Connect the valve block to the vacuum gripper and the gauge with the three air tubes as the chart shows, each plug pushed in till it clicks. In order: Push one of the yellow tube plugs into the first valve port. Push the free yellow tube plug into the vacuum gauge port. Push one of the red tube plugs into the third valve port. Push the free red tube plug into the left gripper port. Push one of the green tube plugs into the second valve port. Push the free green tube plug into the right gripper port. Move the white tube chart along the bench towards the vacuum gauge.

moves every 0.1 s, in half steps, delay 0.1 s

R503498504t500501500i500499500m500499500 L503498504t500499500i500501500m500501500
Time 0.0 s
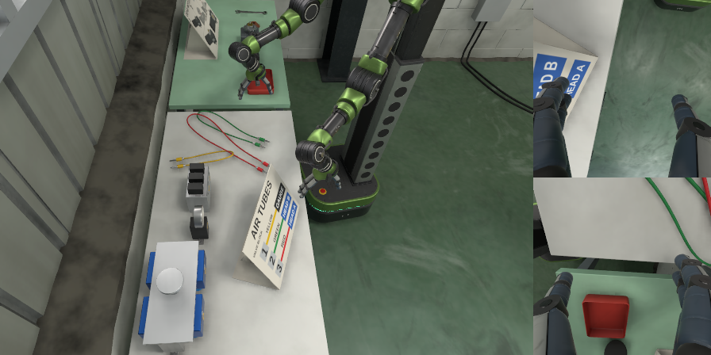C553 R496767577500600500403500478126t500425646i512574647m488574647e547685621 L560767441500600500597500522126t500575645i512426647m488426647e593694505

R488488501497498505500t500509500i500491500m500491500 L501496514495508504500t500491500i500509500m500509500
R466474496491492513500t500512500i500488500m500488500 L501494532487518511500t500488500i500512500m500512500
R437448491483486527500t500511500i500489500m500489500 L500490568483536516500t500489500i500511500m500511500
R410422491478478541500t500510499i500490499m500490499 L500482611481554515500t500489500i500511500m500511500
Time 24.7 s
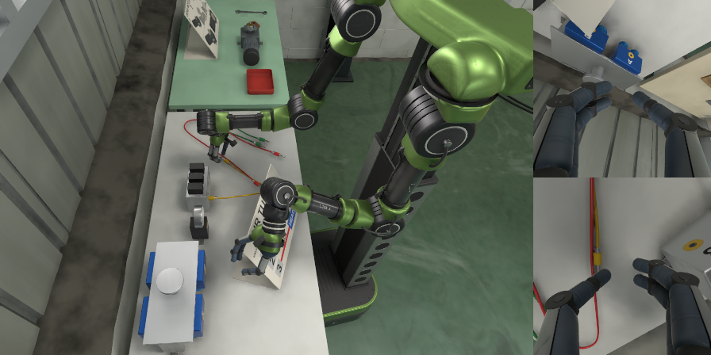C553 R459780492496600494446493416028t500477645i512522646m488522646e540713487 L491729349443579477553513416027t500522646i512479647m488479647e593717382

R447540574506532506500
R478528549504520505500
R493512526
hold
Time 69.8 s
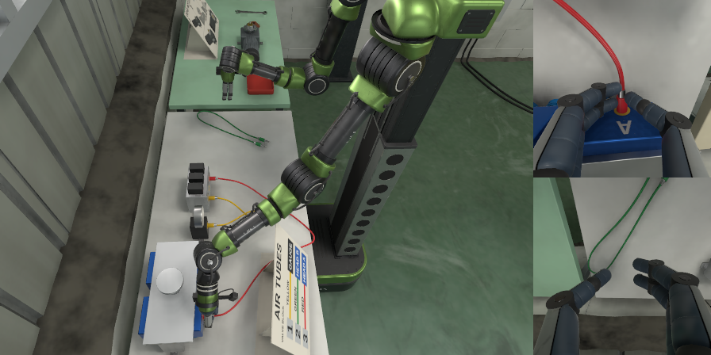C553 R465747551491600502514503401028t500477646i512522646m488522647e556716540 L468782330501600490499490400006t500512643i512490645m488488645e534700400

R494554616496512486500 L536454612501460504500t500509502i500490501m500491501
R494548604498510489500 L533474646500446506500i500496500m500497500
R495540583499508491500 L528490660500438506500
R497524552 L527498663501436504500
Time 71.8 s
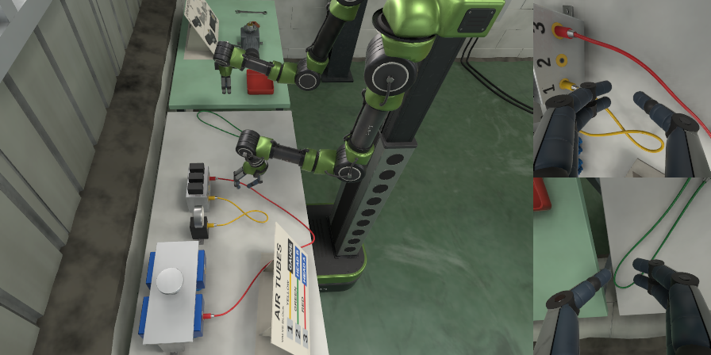C553 R463758574500600500507500400028t500477646i512522646m488522647e550714545 L488777452463593497592537513028t500523645i512478646m488479646e577717432

L522502664515438456500
L522502666503448453500
L521502668496454456500
L524504666496452469500
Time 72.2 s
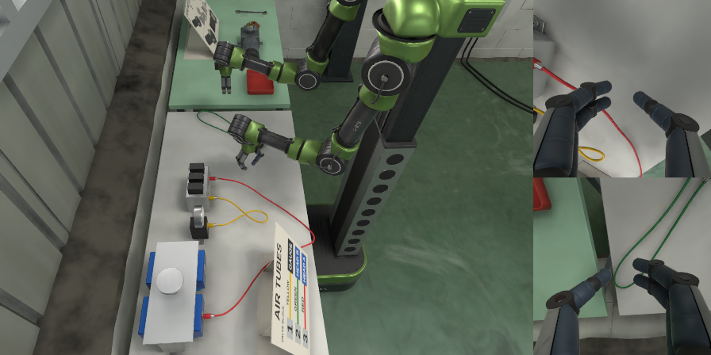C553 R463758574500600500507500400028t500477646i512522646m488522647e550714545 L492778482489599495585512552028t500523645i512478646m488479646e564716438

L526506665497446484500
L529516662500440494500
L529526658502438501500
L526536634503446503500
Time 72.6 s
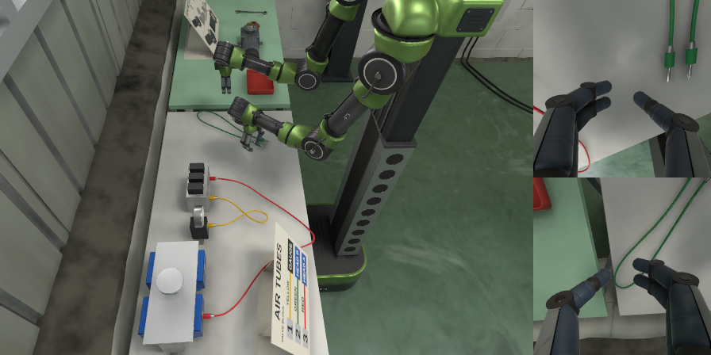C553 R463758574500600500507500400028t500477646i512522646m488522647e550715545 L496780510501600491566506575028t500523645i512478646m488479646e553712449

L521540606503456503500
L514530566503472503500
hold
hold
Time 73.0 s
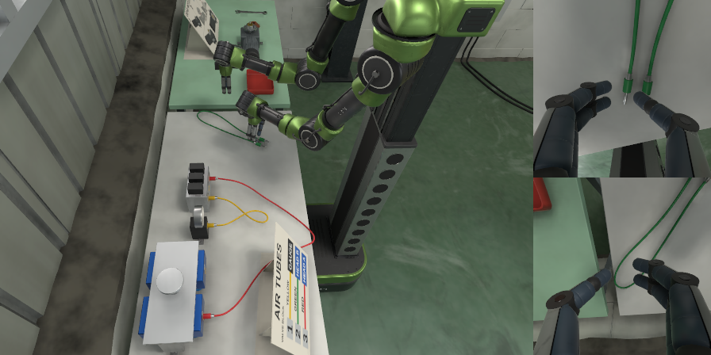C553 R464758574500600500507500400028t500477646i512522646m488522647e550714545 L499786526502600491547507588028t500523645i512478646m488479646e551709458

hold
hold
hold
hold
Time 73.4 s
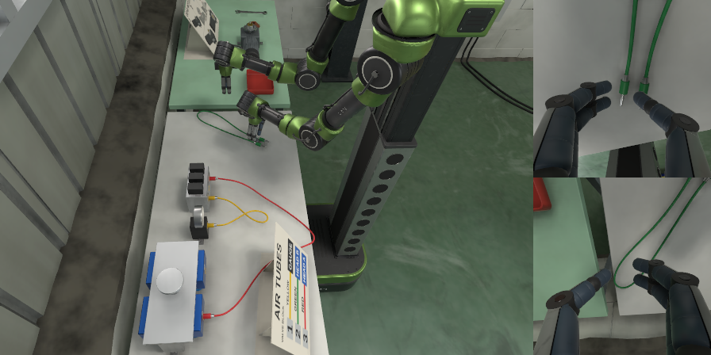C553 R464758574500600500507500400028t500477646i512522646m488522647e550714545 L499786527502600492545506589028t500523645i512478646m488479646e551709458

hold
L501500496
hold
L501500496
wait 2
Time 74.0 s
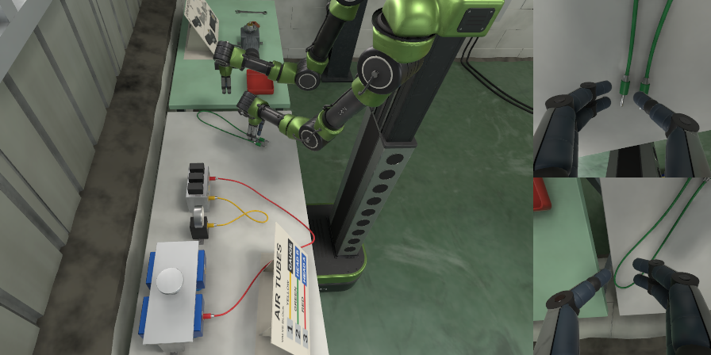C553 R463758574500600500507500400028t500477646i512522646m488522647e550714545 L499787527502600492545506589028t500523645i512478646m488479646e551709458

L502514501500502500500
L501532503500504500500
L503544503502506501500
L503548503501506503500
L502544501
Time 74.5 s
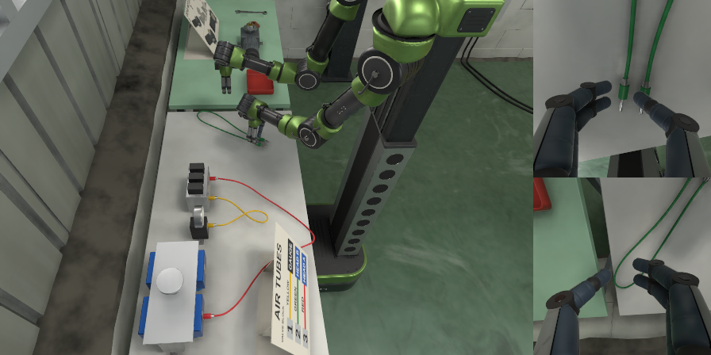C553 R463758574500600500507500400028t500477646i512522646m488522647e550714545 L499791527502600492547506588028t500523645i512478646m488479646e550708459

L503534499
L503520499
hold
hold
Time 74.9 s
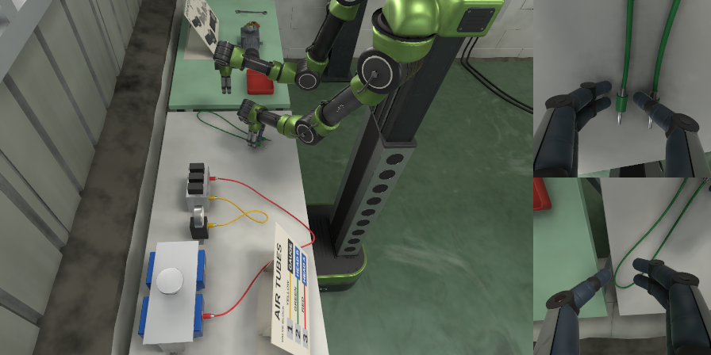C553 R463758574500600500507500400028t500477646i512522646m488522647e550714545 L499797528501600492548506587028t500523645i512478646m488479646e548706461

hold
Lt500501501
hold
Lt500497501i500505500m500504500
hold
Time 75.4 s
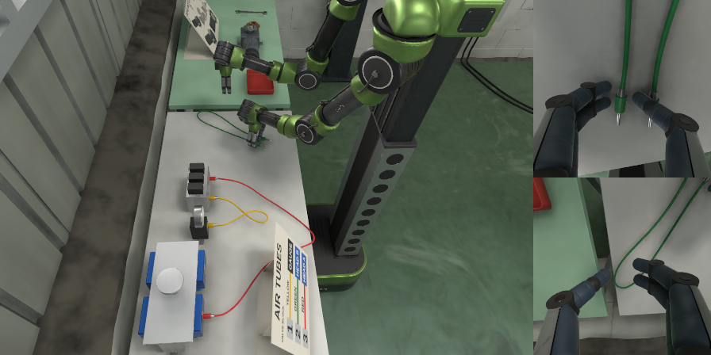C553 R464758574500600500507500400028t500477646i512522646m488522647e550714545 L499797528501600493548506587026t500522645i512478646m488479646e548706462

Lt500496500m500504500
Lt500495500i500505500m500504500
Li500505500m500504500
Lt500496500m500504500
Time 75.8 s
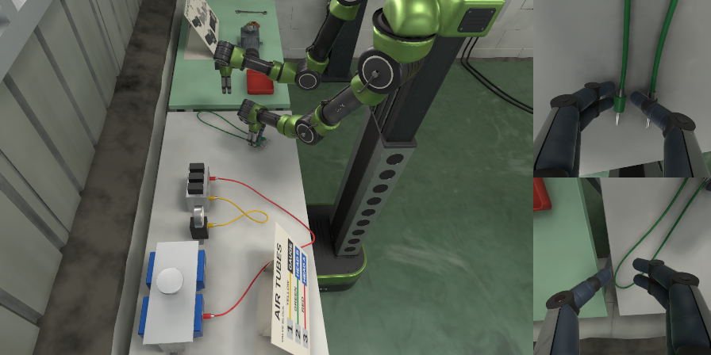C553 R464758574500600500507500400028t500477646i512522646m488522647e550714545 L499797528501600493548506587020t500519645i512483646m488482646e548706462

Lt500496500i500505500m500504500
Lt500496500i500505500m500504500
Lt500501500i500505500m500499500
Lt500496498i500503498m500504498
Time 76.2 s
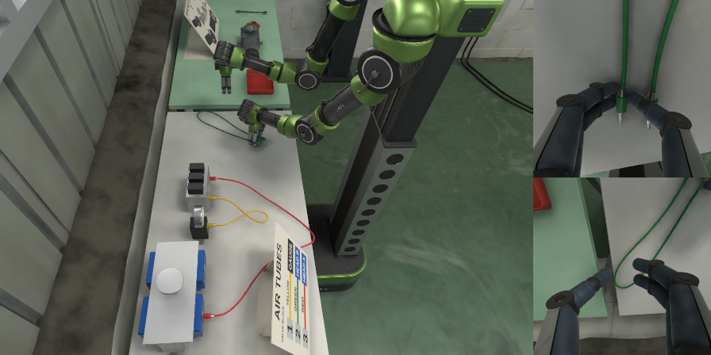C553 R463758574500600500507500400028t500477646i512522646m488522647e550714545 L499797528500600493548506587011t500515645i512488647m488486647e548706462

Lt500486494i500511495m500512495
Lt500476488i500517491m500519492
Lt500475487i500519490m500520491
hold
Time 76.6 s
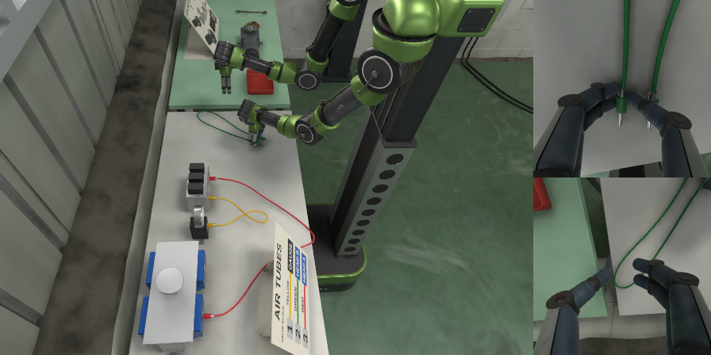C553 R463758574500600500507500400028t500477646i512522646m488522647e550714545 L499797528500600493548506587008t500513644i512490646m488487646e548706462

hold
L504474495501506498500
L502446494501514498500
L500420487501536498500
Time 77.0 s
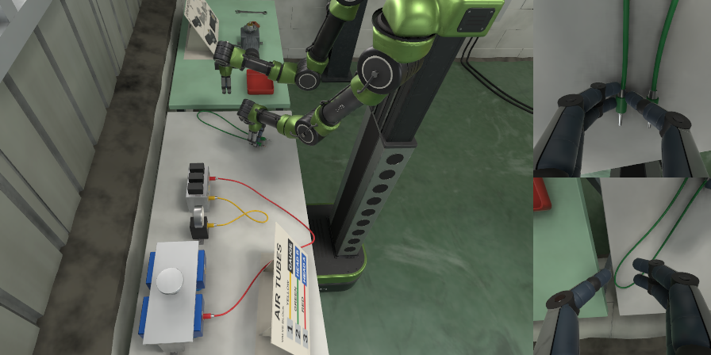C553 R463758574500600500507500400028t500477646i512522646m488522647e550715545 L499796528501600493550506586007t500513644i512490646m488487646e548707461

L498410476501558496500
L494414456501574496500
L488428435503582499500
L486450411508580509500
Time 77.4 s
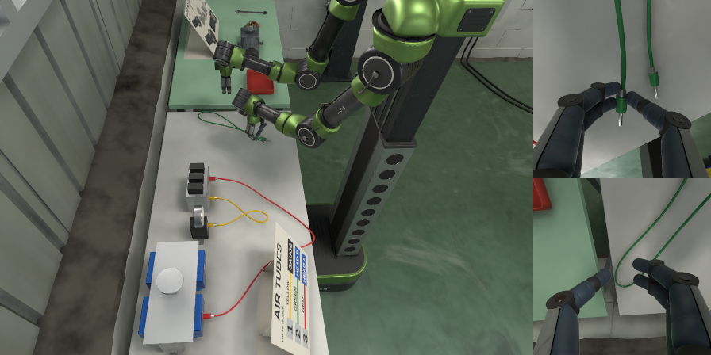C553 R464758574500600500507500400028t500477646i512522646m488522647e550714545 L498782523500600494575504566007t500513644i512490646m488487646e549708459

L483470395513576519500
L485486389514572532500
L488494392512570540500
L490500399507572542500
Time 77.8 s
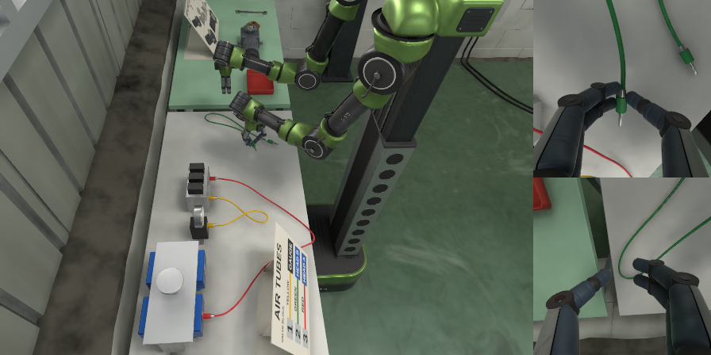C553 R463758574500600500507500400028t500477646i512522646m488522647e550714545 L494777507486599504595512528007t500513644i512490646m488487646e554712450

L488500405499574540500
L488502411490576535500
L486502417484578528500
L487502421480580523500
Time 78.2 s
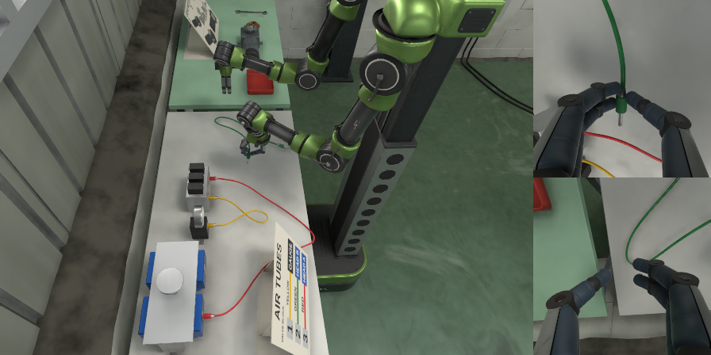C553 R464758574500600500507500400028t500477646i512522646m488522647e550714545 L492777493470594514595532492007t500513644i512490646m488487646e565716440

L488502424476580519500
L488500424474580514500
L488500422469578511500
L485500421466578505500
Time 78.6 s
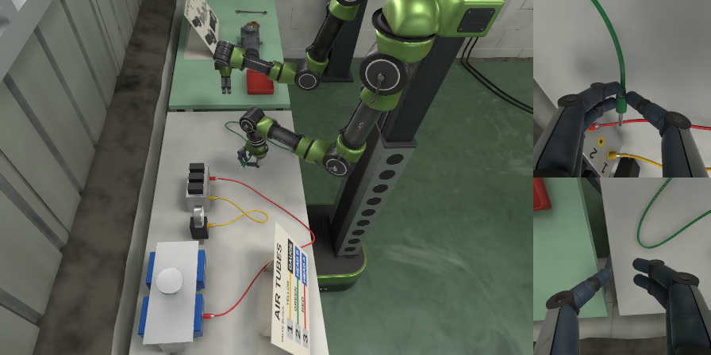C553 R463758574500600500507500400028t500477646i512522646m488522647e550714545 L489777481466592518576538448007t500513644i512490646m488487646e570717436

L483502420465576499500
L475504420463574490500
L464508418462572481500
L445514420464570471500
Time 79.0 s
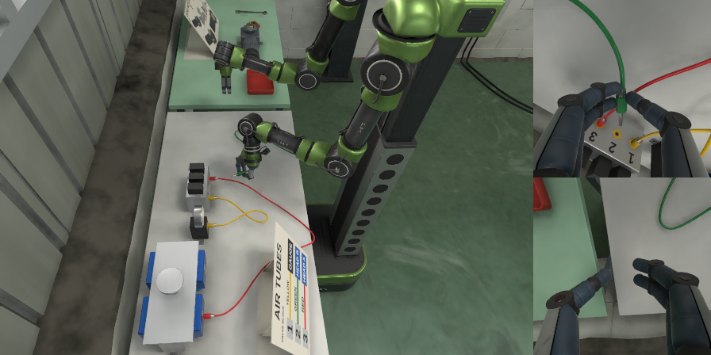C553 R464758574500600500507500400028t500477646i512522646m488522647e550714545 L486778466475596513540523411007t500513644i512490646m488487646e571717436

L430520427466564463500
L423524448474552470500
L429524467486538480500
L453516484492522491500
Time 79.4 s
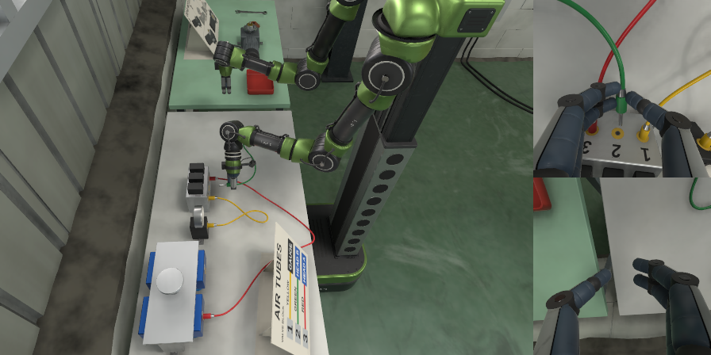C553 R463758574500600500507500400028t500477646i512522646m488522647e550714545 L475781455496600502509502400007t500513644i512490646m488487646e557714440

hold
hold
L501500498
hold
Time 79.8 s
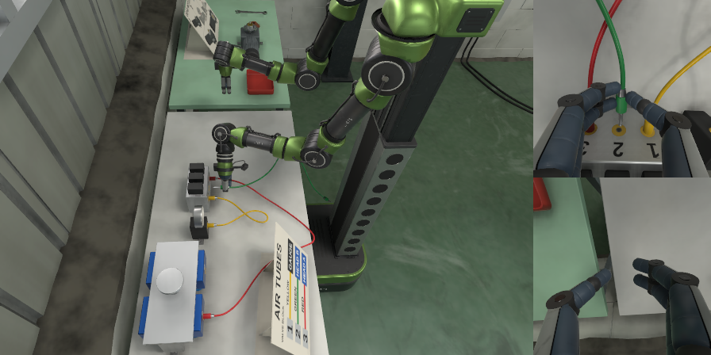C553 R464758574500600500507500400028t500477646i512522646m488522647e550715545 L470783453499600500502500400007t500513644i512490646m488487646e551712442

hold
hold
hold
hold
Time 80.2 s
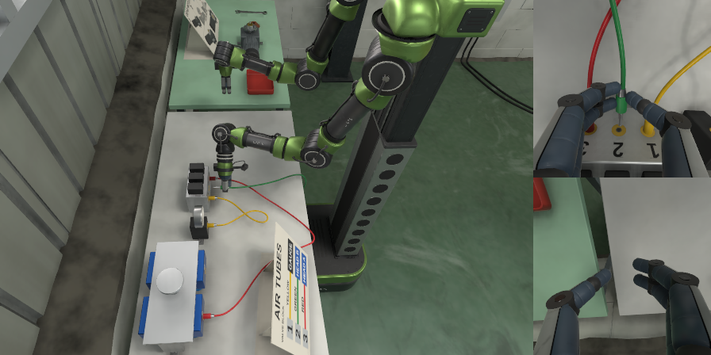C553 R463758574500600500507500400028t500477646i512522646m488522647e550714545 L470783453499600500502500400007t500513644i512490646m488487646e551712442

hold
L498500499
L492502499
L487504500501502498500
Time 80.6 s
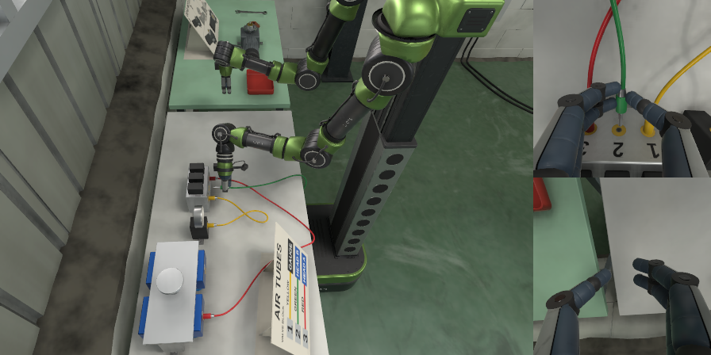C553 R464758574500600500507500400028t500477646i512522646m488522647e550715545 L470783453499600500502500400007t500513644i512490646m488487646e551712442

L485504501
L483502501
L482500498
L480498497
